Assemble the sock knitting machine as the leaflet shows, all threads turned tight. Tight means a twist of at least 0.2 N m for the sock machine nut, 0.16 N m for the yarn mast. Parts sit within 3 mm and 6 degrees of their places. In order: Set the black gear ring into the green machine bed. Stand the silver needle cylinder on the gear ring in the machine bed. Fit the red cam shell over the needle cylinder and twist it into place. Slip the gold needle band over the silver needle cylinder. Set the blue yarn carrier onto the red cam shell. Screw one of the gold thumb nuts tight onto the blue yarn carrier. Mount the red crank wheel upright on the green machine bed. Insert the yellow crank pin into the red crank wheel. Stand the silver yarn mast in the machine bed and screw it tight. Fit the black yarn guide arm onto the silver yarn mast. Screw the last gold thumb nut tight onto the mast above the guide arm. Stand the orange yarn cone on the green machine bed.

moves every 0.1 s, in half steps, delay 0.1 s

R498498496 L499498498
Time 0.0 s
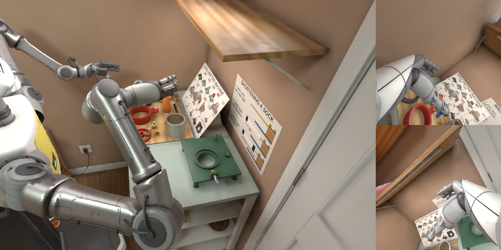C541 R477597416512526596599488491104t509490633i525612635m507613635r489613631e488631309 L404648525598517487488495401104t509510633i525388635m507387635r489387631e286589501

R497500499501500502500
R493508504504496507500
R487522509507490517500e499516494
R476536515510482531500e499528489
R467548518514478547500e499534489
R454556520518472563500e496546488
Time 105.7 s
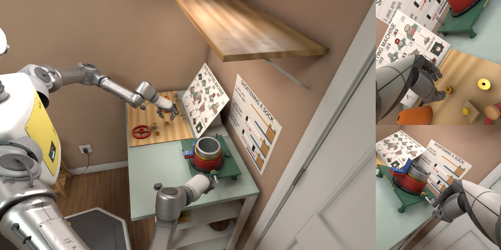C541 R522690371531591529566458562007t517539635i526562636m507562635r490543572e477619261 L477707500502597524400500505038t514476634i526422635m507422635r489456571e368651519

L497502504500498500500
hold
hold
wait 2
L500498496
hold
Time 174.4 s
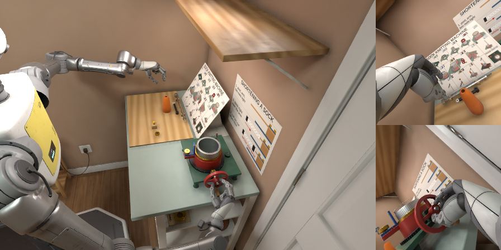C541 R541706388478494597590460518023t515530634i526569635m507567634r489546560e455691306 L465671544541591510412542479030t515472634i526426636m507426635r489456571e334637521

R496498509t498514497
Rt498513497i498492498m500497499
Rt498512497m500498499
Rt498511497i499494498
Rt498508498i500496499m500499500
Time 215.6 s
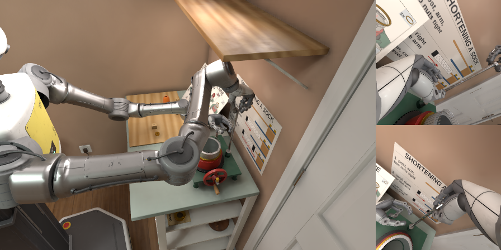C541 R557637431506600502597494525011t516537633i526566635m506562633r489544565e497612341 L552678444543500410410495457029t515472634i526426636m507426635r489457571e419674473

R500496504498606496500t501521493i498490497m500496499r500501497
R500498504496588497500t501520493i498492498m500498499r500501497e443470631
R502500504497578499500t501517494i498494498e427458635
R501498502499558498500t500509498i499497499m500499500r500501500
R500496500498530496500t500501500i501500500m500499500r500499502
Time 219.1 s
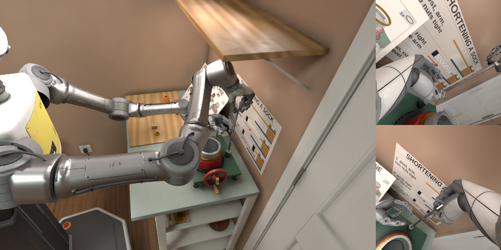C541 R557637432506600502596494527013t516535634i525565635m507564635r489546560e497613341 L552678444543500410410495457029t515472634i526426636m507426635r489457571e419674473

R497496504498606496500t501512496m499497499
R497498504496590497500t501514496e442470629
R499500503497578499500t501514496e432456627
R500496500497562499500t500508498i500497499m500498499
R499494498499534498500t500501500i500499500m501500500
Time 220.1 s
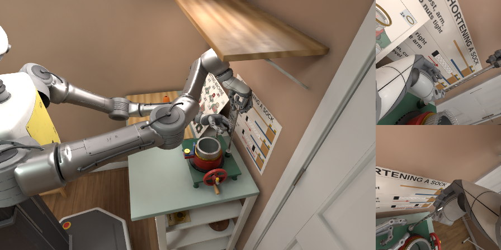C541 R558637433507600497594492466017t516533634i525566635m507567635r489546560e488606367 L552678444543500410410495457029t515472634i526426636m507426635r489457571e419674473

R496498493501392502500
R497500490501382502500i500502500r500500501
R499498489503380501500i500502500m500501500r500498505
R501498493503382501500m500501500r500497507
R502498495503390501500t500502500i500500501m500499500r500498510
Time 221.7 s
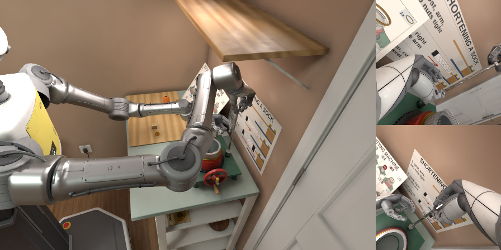C541 R557637431505600504586494550011t516537633i525566635m506563634r489543566e498611337 L552678444543500410410495457029t515472634i526426636m507426635r489457571e419674473

R498498505499618498500t501518494i499490497m500495498r500501497
R500498504498602496500t501518494i499491497r500501497e452478635
R500498504496586497500t501517495i499493498m500497499e440466630
R499500503497576499500t500514496i499494498r500501499e424458634
R498498501499554498500t500506498i500498499m500499499
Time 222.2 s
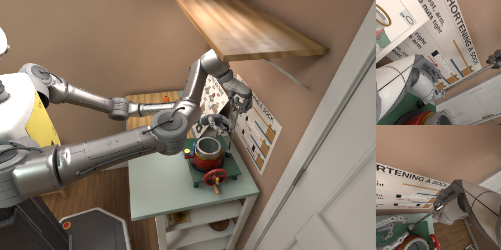C541 R557637432506600497592494461012t516536634i526564635m506563634r489545562e489607365 L552678444543500410410495458029t515472634i526426636m507426635r489457571e419674473

Rt500500499i500501500m500500499r500500501
R499500498499484498500t500499500m500500499r500499501
R498500496499452498500t500499500i500501500m500499500e549532426
R496498493500434500500t500499500i500501500m500499500
R496498493503420501500t500498500i500503500m500501500e551538397
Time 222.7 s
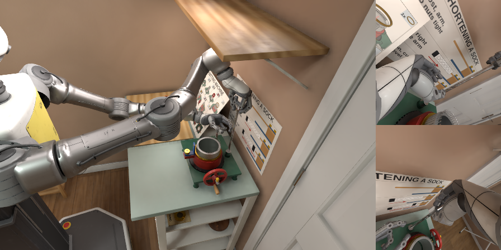C541 R558637433506600496588492453015t516534634i526565635m506565634r489544562e487605370 L552678445543500410410495457029t515472634i526426636m507426635r489457571e419674473

R496498493501402502500t500498500
R496498493500388500500m500502499
R498498492502382499500
R499498494503380501500i500501500m500502500r500499504
R499496494504380503500m501502501r500499506
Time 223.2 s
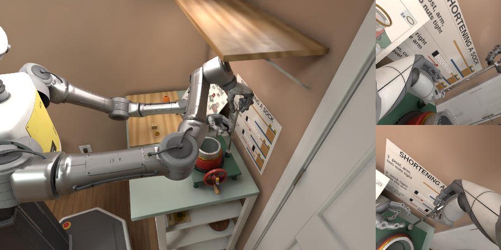C541 R557637432507600501593493536020t516532634i526568635m506567633r489544562e497612342 L552678444543500410410495457029t515472634i526426636m507426635r489457571e419674473

R500494496503400501500t500502501i500499501m501500502r500499508
R499494498504444500500t501504501i500497501m500498502
Ri500496500m500497501
R497498499t500504499i500498499m500498499
R497498499500500500500t501509497i499496498m500497498r500501498
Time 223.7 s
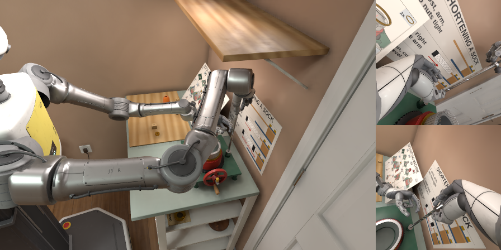C541 R558637432504600506550493586017t516534635i526566636m507567636r489543571e498612334 L552678444543500410410495457029t515472634i526426636m507426635r489457571e419674473

Rt501510497i499496499m500497498r500500497
Rt501512497i499494499m500496499r500500497
R497498499500520500500t501517494i499492497m500493497r500500497
R496498500500562500500t501518494i499491497r500500497
R496498500500598500500t501517495m499494498r500500497
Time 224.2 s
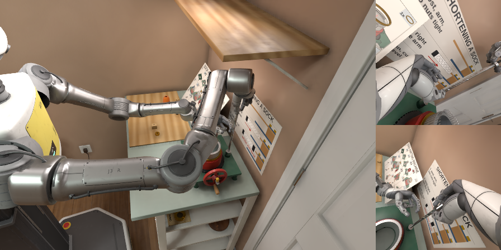C541 R558637432504600506554493584013t516536634i526565635m507565634r489543568e498612334 L552678444543500410410495457029t515472634i526426636m507426635r489457571e419674473

R496496505500614500500t501515495i498492498r500501497e488494563
R497496504499620498500t501514495r500501497
R498496505499620498500t501513496i498493498m500496498r500501497
R497496504498614496500t501512496i499495498m500497499
R497496504496596497500t501512497i499496499m500498500r500501498e448470632
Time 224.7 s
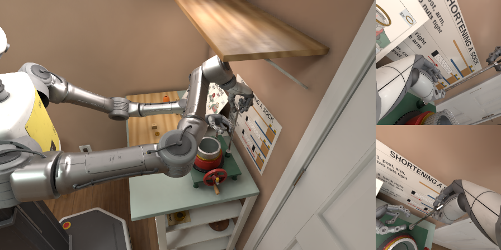C541 R557637432506600501600494504012t516535634i525564635m506563634r489544563e495611350 L552678444543500410410495457029t515472634i526426636m507426635r489457571e419673473

R499498503497580499500t501512497e439458624
R498498501497570499500t500509498i500497499m500499499e425454627
R497496499499546498500t500503499i500499499m500499499
R497496499499514498500t500500499i500501500m500500499r500499501
R498500496500476500500t500499500
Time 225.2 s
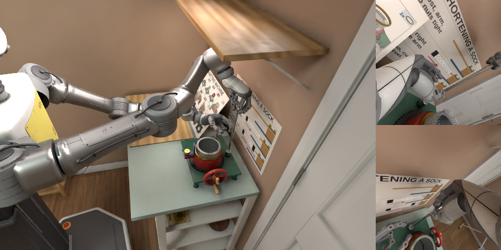C541 R557637432505600496582493443013t516535634i526564635m506565635r489545561e482603377 L552678444543500410410495457029t515472634i526426636m507426635r489457571e419674473

R498498492500448500500t500498500i500501500m500499499e553532417
R495498491500432500500i500502500m500499499e556534402
R496498493500416500500t500497500i500504500m500502500e551526393
R494498494501398502500t500497500m500503500
R495498491501386502500
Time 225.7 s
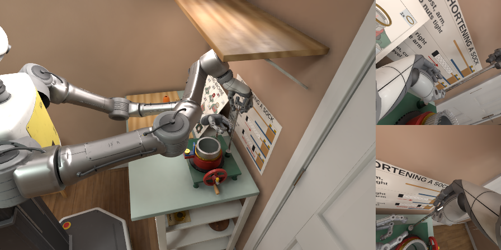C541 R558637433508600498598492481018t516533634i525567635m506566634r489544562e492608358 L552678444543500410410495457029t515472634i526426636m507426635r489457571e419674473

R497498490501380502500t500499500i500501500r500499504
R501498493503380501500i500501500m501501501r500499506
R502498495503380501500t500501500m501502501r500499508
R501496497503410501500t501505500i500497501m501498501r500500506
R499494498504454500500i500496500m500495500e503490501
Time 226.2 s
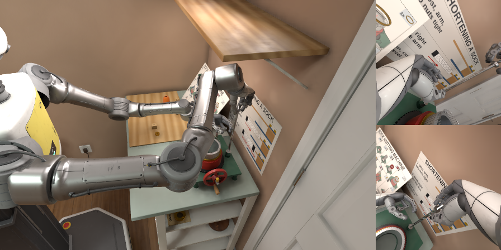C541 R557637432505600504567494574023t515531634i525569635m507570635r489543568e498611335 L552678444543500410410495457029t515472634i526426636m507426635r489457571e419674473

R496496500503486501500t501505500i500495500
Rt500504499i500499499m500499499
Rt501511497i499496499m500497498r500500497
R499498498500502500500t501517494i499493497m500494496
R497498499500532500500t501516494r500500497
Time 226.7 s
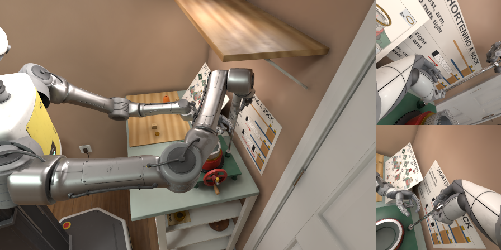C541 R557637432504600506550493586014t516535634i526566635m507566635r489543570e498610333 L552678444543500410410495457029t515472634i526426636m507426635r489457571e419674473

R496498500500574500500t501516494i499493497m499494497r500500497
R496496502500606500500t501517494i498492497m499494498r500500497
R496496505499618498500t501519493i498490497m499492497r500500497
R498496505499620498500t502521492i498489496r500501497
R498496505499620498500t502522492m500492497r500501497
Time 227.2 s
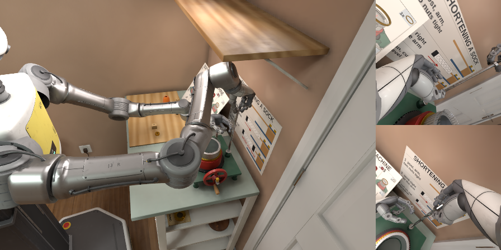C541 R557637432506600503592494539012t516537633i526565635m506564634r489543565e497610340 L552678444543500410410495457029t515472634i526426636m507426635r489457571e419674473

R499496503498610496500t502522492i498490497r500501497
R499496503498594496500t502522492i498491497m500494498e445472630
R499498503496580497500t501521493i498492498r500501498e431458630
R500496500497562499500t501511497i499496499m500497499r500501500
R497494499499536498500t500501500i500499500m500499500r500500501
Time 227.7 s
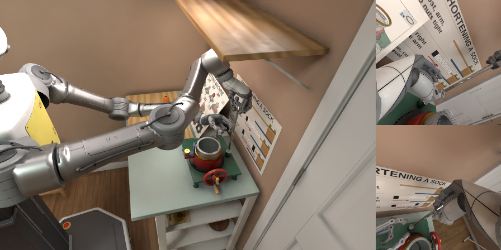C541 R557637432505600497588494453011t516536634i525564635m506563634r489545561e487605369 L552678444543500410410495457029t515472634i526426636m507426635r489457571e419674473

R497498499499500498500t500499500i500500499m500500499
R498500496499464498500i500501499m500500499e538524441
R496500493502440499500t500499500
R496498493502428499500i500502500m500500499e552540402
R496498493500410500500t500498499i500502500m500501499e547534393
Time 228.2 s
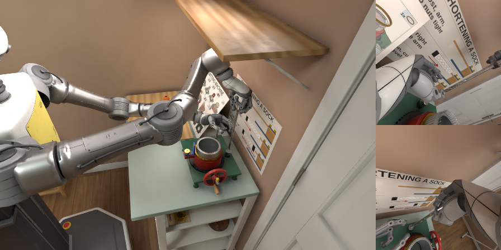C541 R558637433506600497591493460015t516534634i525565634m506566634r489545562e488606366 L552678444543500410410495457029t515472634i526426636m507426635r489457571e419674473

R497498495500392500500t500498499
R496498493501382502500m500501500
R497498490503380501500
R498498492503380501500t500500501i500502501m500502501r500499504
R500496496503388501500t500500501m501502502r500498509
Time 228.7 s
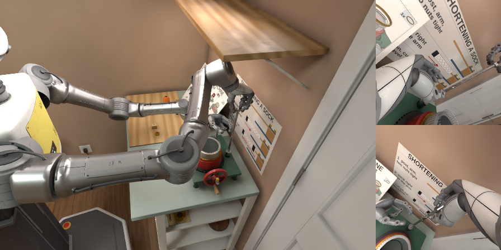C541 R557637432507600502587493548019t516532633i525567634m506567634r489545562e498612339 L552678444543500410410495457029t515472634i526426636m507426635r489457571e419674473

R499494498503426501500t500503501i500499501m501498501
Rt501505501i500497501r500500505
R497498499503494501500t501505500i500496500m500496500
Rt500505499i500499500
Rt501510496i499497498m500496498r500500498
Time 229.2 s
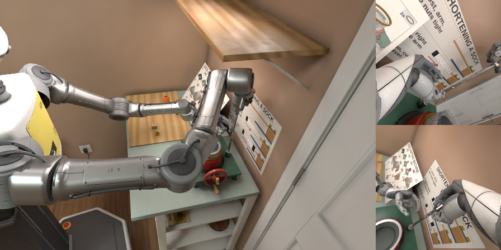C541 R558636432504600506550493586016t516534635i525566636m507566635r489543571e498612334 L552678444543500410410495457029t515472634i526426636m507426635r489457571e419674473

Rt501513496i499495498m500495498r500500497
Rt501511497r500500497
Rt501514496i499494498m499495498r500500497
R497498499500524500500t501516495i499493498m499494497r500500497
R496498500498566501500t501516495i499492498m499493497r500500497
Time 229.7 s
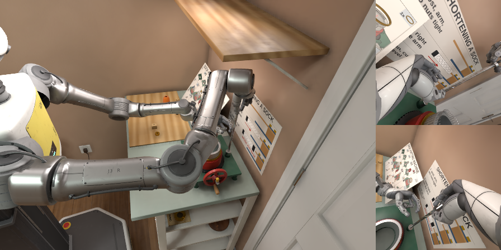C541 R558637432504600506551492585013t516536634i525565635m507564635r489544567e498612334 L552678444543500410410495457029t515472634i526426636m507426635r489457571e419674473

R496498502500600500500t501515495i499493498m500494498r500501497
R496498505499616498500t501513496r500501497e489492567
R496498505499618498500t500513496m500495498r500501497
R498498505499620498500t500512496i499494498m500496498r500501497
R497498504499612498500t500511497i499495499
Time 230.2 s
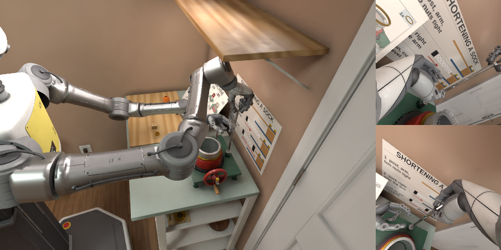C541 R557637432506600502597493523012t516536634i526565635m506563635r489545563e497611344 L552678444543500410410495457029t515472634i526426636m507426635r489457571e419674473

R497498504497596499500t500511497i499497499m500498499r500501498e447472633
R499500503497582499500t500511497r500501499e434460631
R498498501497568499500t500507498i500498499e425454627
R497496499498540496500t500502500i501500500m500499500r500500501
R497498499499506498500t500499500m500499500r500499501
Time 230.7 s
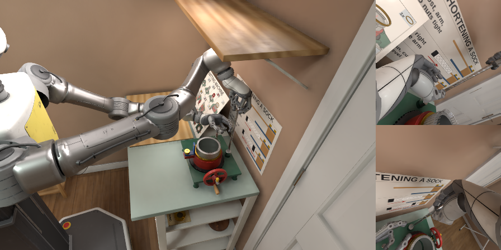C541 R557637432505600496581494442013t516535634i526564635m506564635r489546560e484604374 L552678444543500410410495457029t515472634i526426636m507426635r489457571e419673473

R498502496500470500500i500501500m500500499e528530460
R497500495500444500500t500499500m500500499
R496498493500430500500t500499500i500502500m500500499e550544407
R495496496500412500500t499497500i500504501m500503500
R495498496501394502500t499497499i500503500
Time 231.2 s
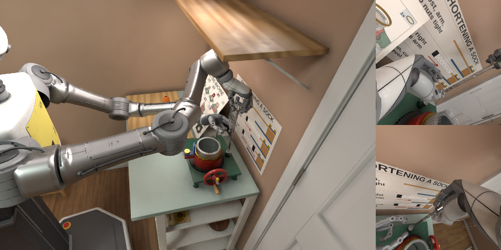C541 R558637433507600497597492476017t516533635i526566635m506566634r489545561e490608363 L552678444543500410410495457029t515472634i526426636m507426635r489457571e419674473

R496498493501382502500
R497498490501380502500t500499500i500501500m500502500r500499504e523514399
R500496491503380501500i500502500r500499506e516500423
R500496496504382503500t500501501i500501501m501500501r500499509
R501496497504416500500t501504500i500496500m501497501r500499507
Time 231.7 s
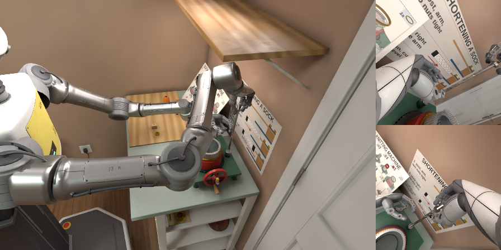C541 R557637432506600503572494570023t515530634i526569635m506569635r489544566e498613337 L552678444543500410410495457029t515472634i526426636m507426635r489457571e419674473

R498494501504462500500t501506500m500496500
Rt500504499i499498499m500499499
Rt501511497i499496499m499496498r500500498
R496498497t502519494i498492498m500492497r500500497
R497498499500504500500t503526490i498488496m499489495r500500497
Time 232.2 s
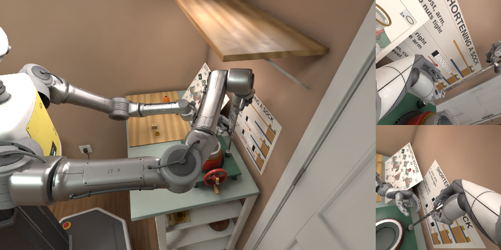C541 R557637432504600506551493586014t516535634i525565635m507565634r489543570e498612334 L552678444543500410410495457029t515472634i526426636m507426635r489457571e419674473

R497498499500538500500t502524491m500490496r500500497
R496498500500582500500t502522492r500500497
R496498502500610500500t502520492m500492497r500500497
R497498504499618498500t501519493i498490496m499493497r500500497
R497498504499620498500t501517494i499491497r500501497
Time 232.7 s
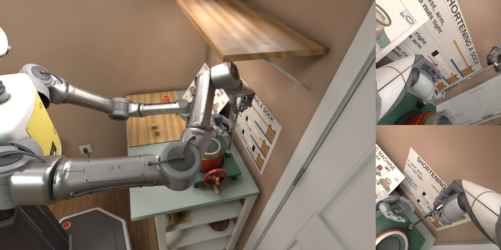C541 R557637432505600504584493554012t516537634i525565635m507564634r489543566e498613337 L552678444543500410410495457029t515472634i526426636m507426635r489457571e419674473

R497498504499620498500t501517495i499492498m500494498r500501497
R499498503499606498500t501517495m500495498r500501497e452476635
R499498503496590497500t501517495i498493498r500501498
R499500503497578499500t501515495i499495498m500496498e428452632 Le507494492
R498498501497558499500t500507498i500498499m500498499
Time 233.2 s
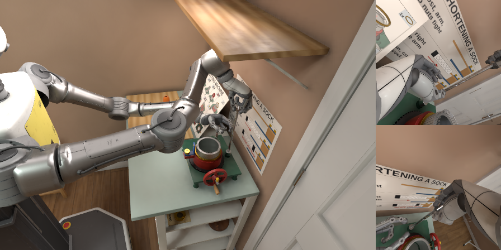C541 R557637432506600497590494457012t516536634i525564635m506564634r489545561e489609365 L552678444543500409410495458029t515472634i526426636m507426635r489457571e419673473

R499496498499530498500t500499500i501500500m501500500r500499501
R499498498499492498500m501500500
R498500496501458497500t500499500i500501500m500500499
R495498491502436499500t500499500i500502500m500499499
R495498491502424499500t500499500i500503500m499500499
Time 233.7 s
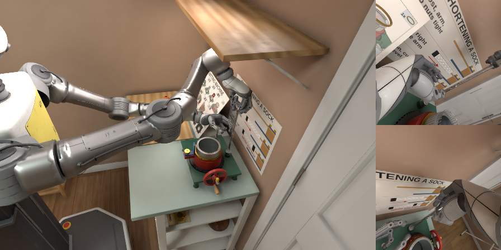C541 R558637433506600496587493451015t516534634i526564635m507566635r489544562e486605371 L552678445543500410410495457029t515472634i526426636m507426635r489457571e419673473

R494496494500406500500t500497500i500503500m500503500
R495498496501390502500
R498498492501382502500
R500498491501380502500i500502501m500501501r500500504
R501496493503380501500r500499506
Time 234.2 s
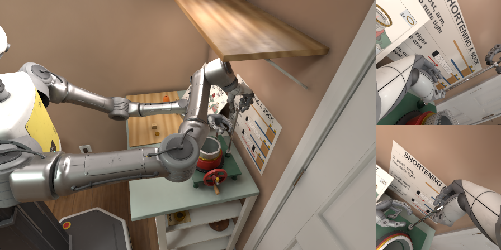C541 R557637432507600502590493543022t515531634i526568635m507569634r489544562e497611342 L552678444543500410410495457029t515472634i526426636m507426635r489457571e419673473

R500494496504394500500t501503500i499499500m500500501r500499508
R499494498504436500500t501505500i499495500m500496501r500500506
R497496499503476501500t501505500
Rt500501500i500499500m500499500
Rt501509498i500497499m500497498r500500499
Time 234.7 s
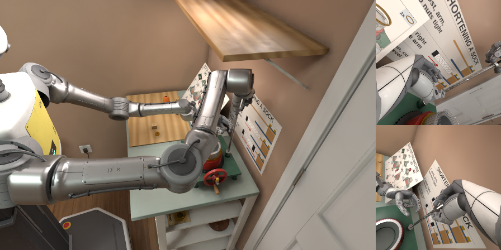C541 R558637432504600506550493586016t516534635i525566636m507566636r489544571e498611334 L552678444543500410410495457029t515472634i526426636m507426635r489457571e419673473

Rt501513496i499494498m500496497r500500497
Rt500507498i499497499m500498499
R497498499500512500500t500508497i499496498m500498499r500500497
R496498500500552500500t500509497i499495498m500497499r500500497
R496498502500592500500t500510497i499494498r500500497
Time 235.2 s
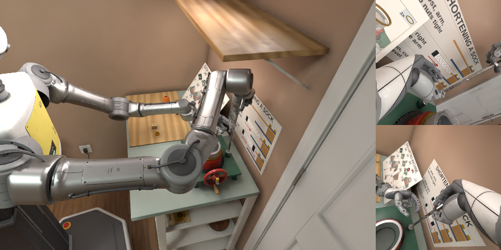C541 R558637432504600506556493582014t516536634i525566635m507565634r489544568e498611333 L552678444543500410410495457029t515472634i526426636m507426635r489457571e419673473

R496498502500614500500t501513496i499493498m499495498r500500497e492494557
R497498504499618498500t501516494i499491497m499494497r500501497
R498496505499620498500t501518494i499490497m499493497r500501497
R498496505499616498500t501519494i498491497m500494498r500501497
R499496503496600497500t501520493
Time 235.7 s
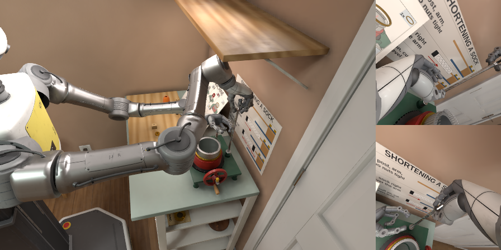C541 R557637432506600501599494509012t516536634i526564635m506563634r489544563e496610348 L552678444543500410410495457029t515472634i526426636m507426635r489457571e419674473

R499498503496584497500t501520493r500501498e439466628
R498498501497574499500t501515495i499494498m500497498e425456631
R497496499499550498500t500506498i500498499m500499499r500501500
R497496499499520498500t500499500i501500500m499500500r500499501
R499498498499480498500i500500499m500499500
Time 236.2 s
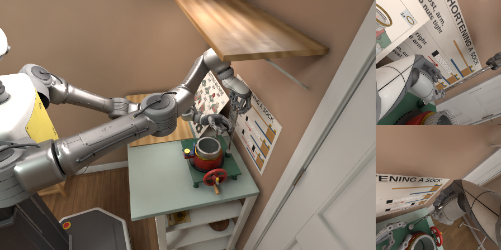C541 R557637432505600496581493442013t516536634i525564635m506564634r489546561e482603376 L552678444543500410410495457029t515472634i526426636m507426635r489457571e419674473

R497498495500448500500t500499500i500501500m500500499e551532422
R495498491500432500500t500499500m501500499
R496498493501420502500t500497500i500503500m500502499
R494500494501400502500i500503500
R496498493501386502500i500502500
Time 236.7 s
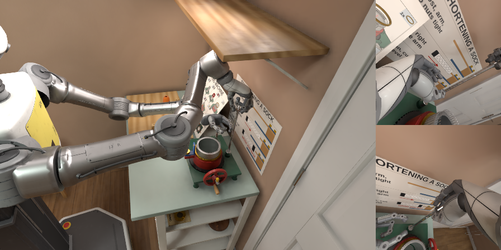C541 R558637433507600498599493488018t516532634i526566634m506567634r489545562e492609359 L552678444543500410410495457029t515472634i526426636m507426635r489457571e419673473

R498498492503380501500i500502501m500501501r500499504
R499498494503380501500i500502501m501502501r500499506
R499498494503380501500m501502501r500499506
R498496496503404501500t500503500i500498500m501499501r500500506
R499494498504448500500t501504501i500495500m500496501
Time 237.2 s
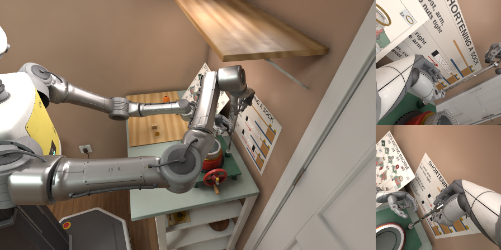C541 R558637431505600504562493579022t515531634i526569635m507569635r489543568e498612335 L552678444543500410410495457029t515472634i526426636m507426635r489457571e419673473

R496496502503484501500
Ri500499500m500499500
Rt501509497i499497498m500497498r500500499
R496498497500502500500t501514495i499494498m500495497r500500497
R497498499500526500500t500506498i499497499m500498499
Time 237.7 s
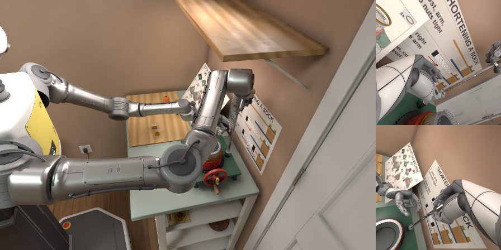C541 R558637432504600506551493586015t516535635i526566635m507566635r489544571e498612334 L552678444543500410410495457029t515472634i526426636m507426635r489457571e419673473

R496498500500570500500t500506498i499496499m500497499r500500497
R496498502500602500500t500509497i499495498r500500497
R496498505499616498500t500511496i499494498m499495498r500500497
R497498504499620498500t501514496i499493498m499495498r500500497e478488598
R497498504499620498500t501517494i499492497m499494497r500501497
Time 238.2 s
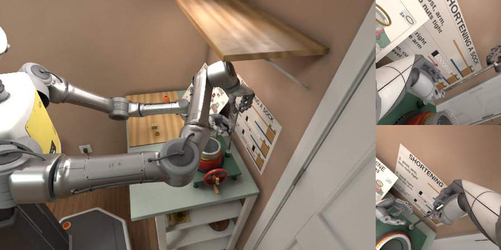C541 R557637432506600502595493531013t516536634i525565635m507564634r489544565e497613340 L552678444543500410410495457029t515472634i526426636m507426635r489457571e419673473

R499496503499610498500t501519493m500494497r500501497
R499496503497594499500t501520493i498492497m500493497r500501497
R498498501496580500500t501520493m500494498r500501498e432460632
R498498501497564499500t501512497i499496499m500496499e428450620
R497496499498538496500t500502500i501499500m500499500r500500501
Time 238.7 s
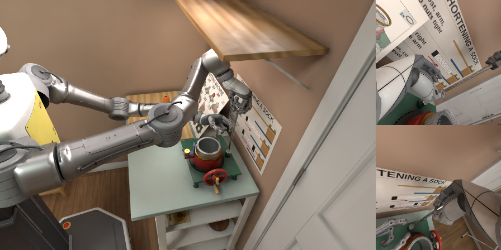C541 R558637432505600496586494449012t516536634i525564634m506563634r489545561e487607369 L552678444543500410410495457029t515472634i526426636m507426635r489457571e419674473

R497496499499504498500t500499500i501500500m500500499
R498498496500466500500i500500499m500500499e534524450
R497498495500440500500t500499500i500501500m500500499
R495498491502428499500t500499500i500502500m500500499
R496498493501412502500t500498499i500502500
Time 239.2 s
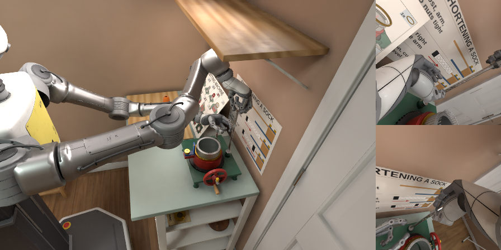C541 R558637433507600497593492464016t516533634i526564634m506566634r489545562e488606367 L552678444543500410410495457029t515472634i526426636m507426635r489457571e419673473

R496498493501394502500m500501500
R496498493501382502500t500499500i500501500e534514382
R498498492501378502500
R499498494501380502500i500502500m500501500r500499503
R500494496503384501500i500502501m501501501r500498509
